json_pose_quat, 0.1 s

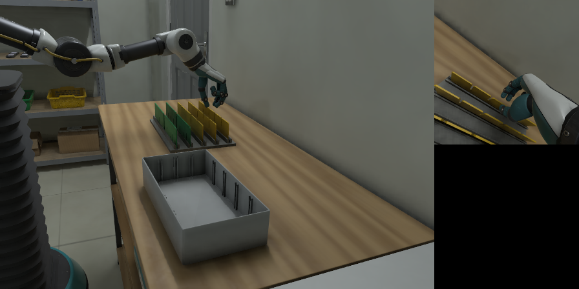R 731 -135 94, -1 0 -100, 100 -1 -1, 14, tips 15 32 124, 24 61 125, 6 62 125, -10 40 66, -22 39 60. Base. Camera 329 -1184 375, 35 87 -35, 93 -37 2
{"arm": {"position": [0.731, -0.135, 0.094], "rotation": [0.003, -0.711, -0.703, 0.001], "gripper": 0.014, "thumb": [0.015, 0.032, 0.124], "index": [0.024, 0.061, 0.125], "middle": [0.006, 0.062, 0.125], "ring": [-0.010, 0.040, 0.066], "little": [-0.022, 0.039, 0.060]}, "base": [0.000, 0.000, 0.000]}

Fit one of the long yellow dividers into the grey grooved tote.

{"arm": {"position": [0.733, -0.134, 0.093], "rotation": [-0.001, -0.712, -0.702, 0.000], "ring": [-0.010, 0.041, 0.066], "little": [-0.020, 0.039, 0.059]}}
